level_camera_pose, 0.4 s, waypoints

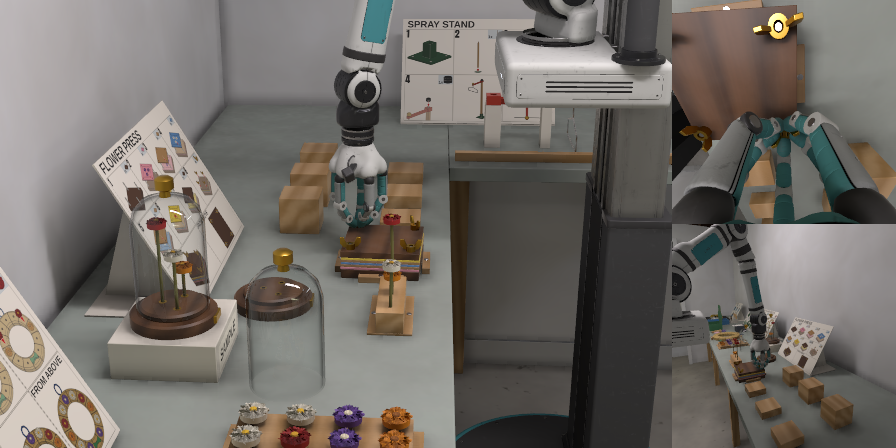R 32 660 1777, 0 100 0, -42 0 91, 12, tips 0 -12 145, 11 -5 145, 9 12 146, -9 12 146, -12 -5 145. Base. Camera 730, -1 35 94, 100 1 0
R508665694500600500458500591012t500500500i500500500m500500500r500500500l500500500 B500500500

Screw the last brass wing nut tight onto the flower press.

R508665694500600500541500591000t500509495i492509494m486485487r510482487l510512492
